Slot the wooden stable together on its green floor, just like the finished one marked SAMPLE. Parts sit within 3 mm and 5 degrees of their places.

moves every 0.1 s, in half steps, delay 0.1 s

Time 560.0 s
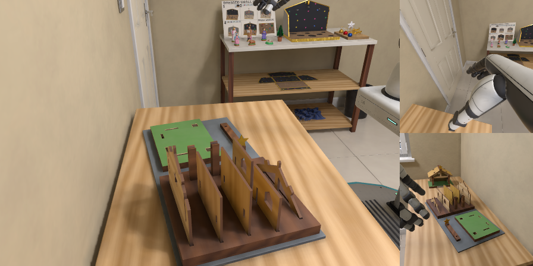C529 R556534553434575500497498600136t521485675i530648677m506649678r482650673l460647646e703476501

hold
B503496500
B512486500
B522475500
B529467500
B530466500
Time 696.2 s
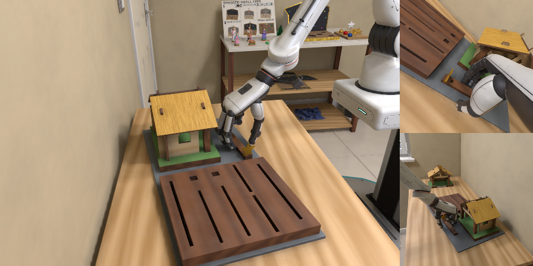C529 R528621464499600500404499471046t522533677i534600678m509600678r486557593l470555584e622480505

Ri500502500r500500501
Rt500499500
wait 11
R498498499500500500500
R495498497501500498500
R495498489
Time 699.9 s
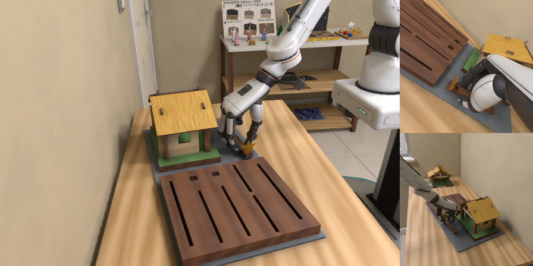C529 R528619458499600500405499469019t521545677i534585678m509585678r486557587l470557578e622480503

R501482503
R501482503r499501496l500501497
R502484501
R502486501
Rt501516496r500502499l500501499
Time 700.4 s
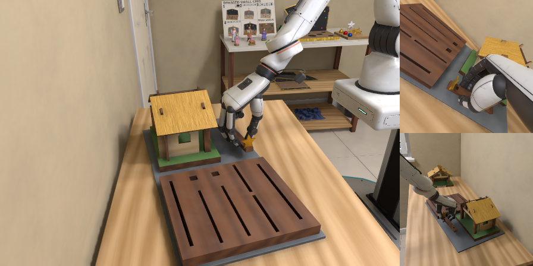C529 R528615458499600500405500469019t521545677i534585678m509585678r486558581l469559573e625479504

hold
R502498501
Rr499502499
hold
R502496501
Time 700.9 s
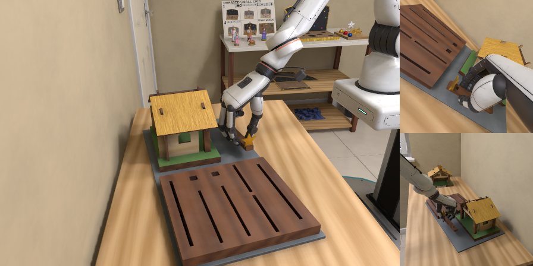C529 R528614458500600500405500469019t521545677i534585678m509585678r486560580l469560572e625479504

R502488504
R503476507
R505462511502500501500
R508452513503498499500
R506442516503494499500
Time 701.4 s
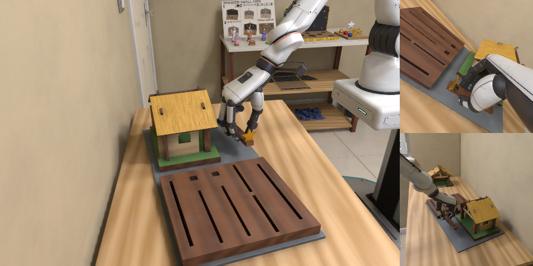C529 R528608460499600501405500469019t521545677i534585678m509585678r485561579l469560572e630476507

R503438517504492498500
R497436518504490498500
R493436517504486498500
R486440517504482498500
R481442514504480498500
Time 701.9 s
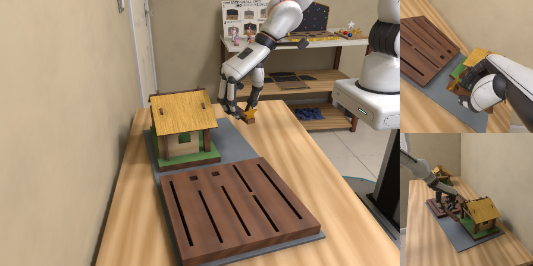C529 R528593464500600504408501461019t521545677i534585678m509585678r485561579l469560572e637473512

R475442515504476498500
R471446514504474498500
R465452512502472497500
R462454510501468496500
R460458512501466496500
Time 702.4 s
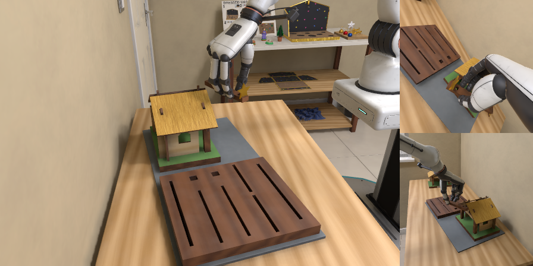C529 R521578467500600508420505441019t521545677i534585678m509585678r485561579l469560572e635473513

R459464510499464497500
R457470509499464497500
R458474508497464498500
R461480507497464498500
R464486507497464498500
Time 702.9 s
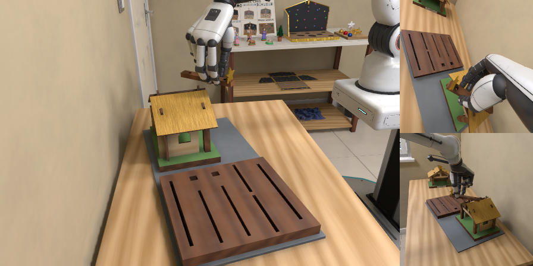C529 R509569469500600508445507417019t521545677i534585678m509585678r485561579l469560572e621479514

R464488507497464498500
R467490506497464498500
R469494506497466498500
R469498506497466498500
R472502505497464498500
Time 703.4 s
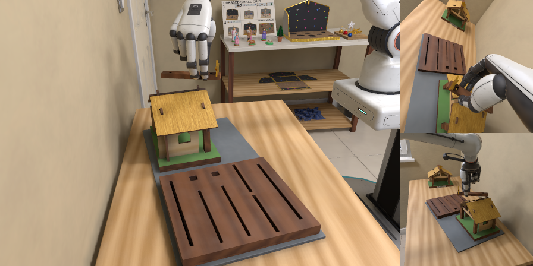C529 R499565470499600505477505403019t521545677i534585678m509585678r485561579l469560572e604490514

R472504505497464498500
R477508506497466498500
R479512505496468499500
R488516504497474501500
R493516503498480499500
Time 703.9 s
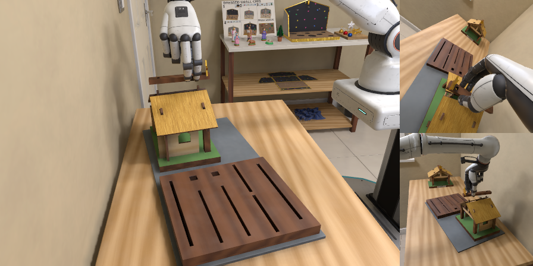C529 R491567471498600501513501401019t521545677i534585678m509585678r485561579l469560572e584514513

R496514502501488498500
R498514503501494498500
hold
hold
R504498501
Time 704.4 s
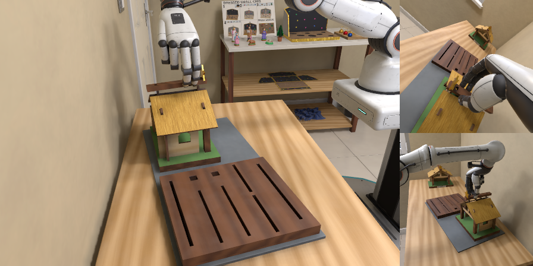C529 R490571471499600501522501402019t521545677i534585678m509585678r485561579l469560572e580522513

hold
hold
hold
R505498503498500503500
R507500505498500506500
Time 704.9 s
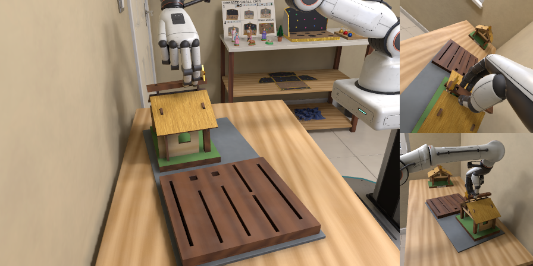C529 R490571471499600501522501402019t521545677i534585678m509585678r485561579l469560572e580521513

R508500506
R505502503499500502500
R503504502
R503506502499500502500
R502506501
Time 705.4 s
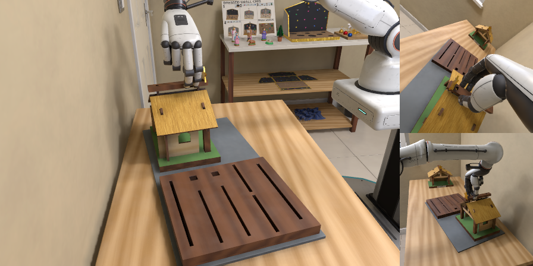C529 R491572472497600500522500402019t521545677i534585678m509585678r485561579l469560572e583515513

R502508501
R502508501
R503508502
R503506502
R502506501
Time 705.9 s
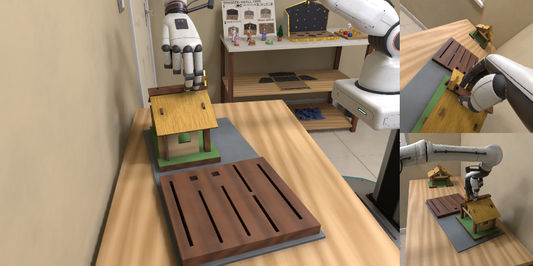C529 R491575472496600500522500402019t521545677i534585678m509585678r485561579l469560572e584514513

R502504501
hold
R502498501
hold
hold
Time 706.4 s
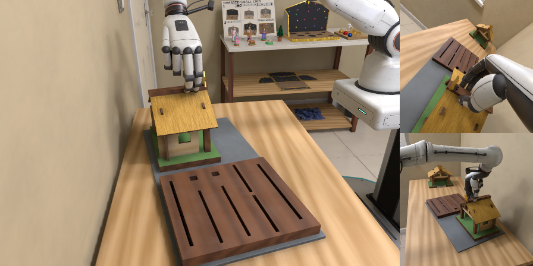C529 R491576472496600500522500402019t521545677i534584678m509585678r485561579l469560572e584514513

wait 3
Rt501512497i499495499m500494498
R502498501501500498500t500504499i500498499m500498499
Rt500499500i500501500m500501500
Rt500499500i500501500m500501500
R503498502499500497500t500498500i500502500m500502500
Rt500498500i500502500m500502500
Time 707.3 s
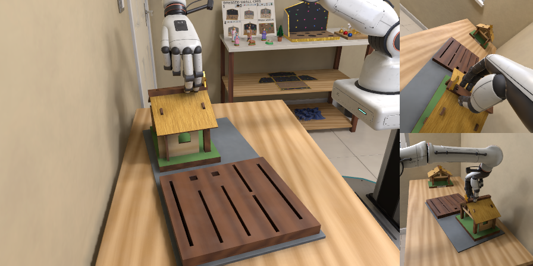C529 R491576472497600500522501402022t520543677i534586678m509587678r485561579l469560572e583515513

R502500501t500495500i500506500m500506500r500499502l500499502
Rt501495500i500507500m500507500r500500505l500500504
Rt501497500i500506500r500498505l500498505
Rr500497509l502497508
hold
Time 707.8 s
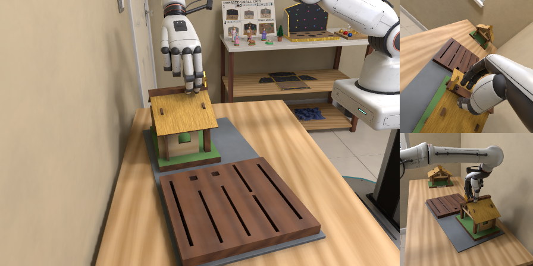C529 R491576472498600500522500402036t521538677i534594678m509595678r486559585l468558577e582517513

Rr500501505l500500504
R502496501r500500503l500500503
R502488501
R503478502t500499500i500501500m500501500r500499502
R506460502499500502500l501499501
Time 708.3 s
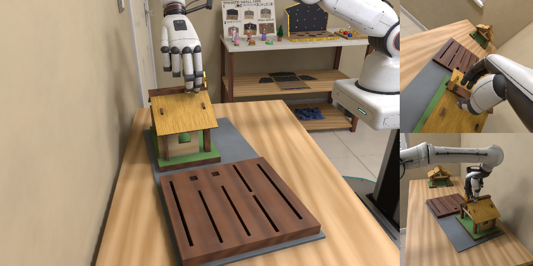C529 R491575472498600500522500402036t521537677i534595678m509595678r486558592l469556584e582517513

R510448502497500505500
R521446505493498510500
R529454508493498514500
R543460512495500511500
R556468517
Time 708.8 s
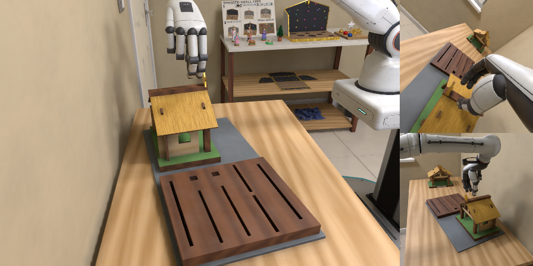C529 R495562472490599496523498403038t521537677i534596678m509596678r486557593l470555585e594500516

R561472520502500494500
R560474519507500486500
R554478518507500486500
R546480515505500489500
R535484512
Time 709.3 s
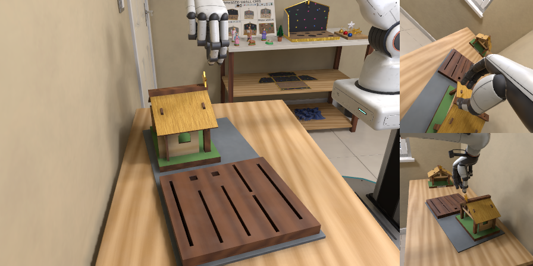C529 R511555477496600499522500402038t521537677i534596678m509596678r486557593l470555585e605489517

R522488508503500495500
R512492504
hold
hold
hold
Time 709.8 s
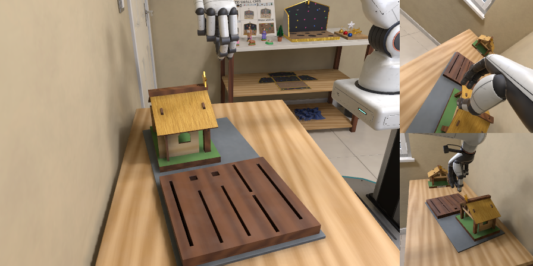C529 R515553478498600500522501402038t521537677i534596678m509596678r486557593l470555585e607488517

hold
hold
hold
hold
hold
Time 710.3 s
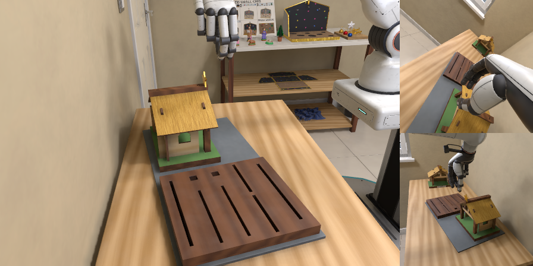C529 R515553478499600500522501402038t521537677i534596678m509596678r486557593l470555585e606488517

hold
hold
hold
hold
hold
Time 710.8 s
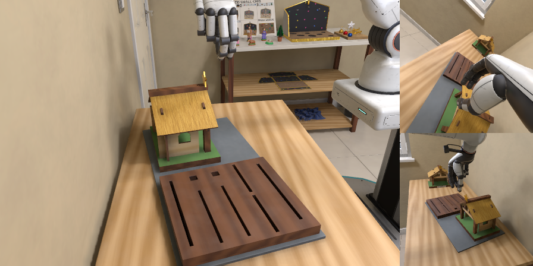C529 R515553478499600500522501402038t521537677i534596678m509596678r486557593l470555585e606488517

done
